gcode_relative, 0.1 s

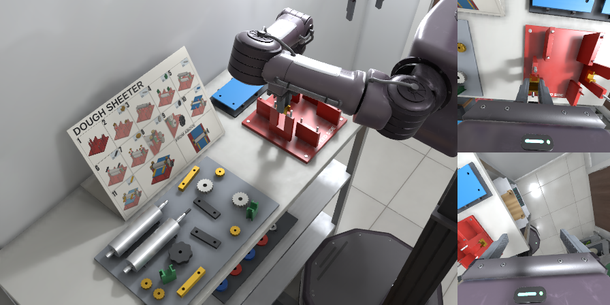R 446 -377 217, 0 0 -100, -33 -94 0, 110. L 433 68 140, 0 -1 -100, 0 -100 1, 19. Base. Camera -117 969 1206, 41 -48 -77, -77 -64 0

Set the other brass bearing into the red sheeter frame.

T2 G91 G1 X0.6 Y0.2 Z-1.9 A0.2 B0.2 C0.0 S0.4
